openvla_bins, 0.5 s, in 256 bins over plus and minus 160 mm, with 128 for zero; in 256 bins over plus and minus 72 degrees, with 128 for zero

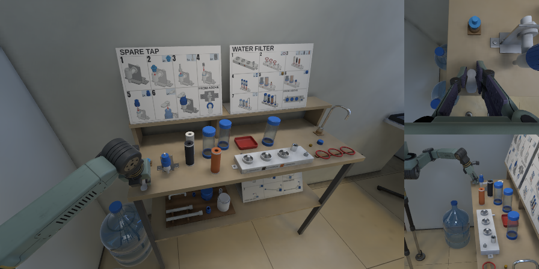R -222 172 613, -10 48 87, 98 -12 17, 20. Base. Camera 516, 0 -82 -57

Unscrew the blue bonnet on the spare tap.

128 128 128 128 128 128 85 128 128 128
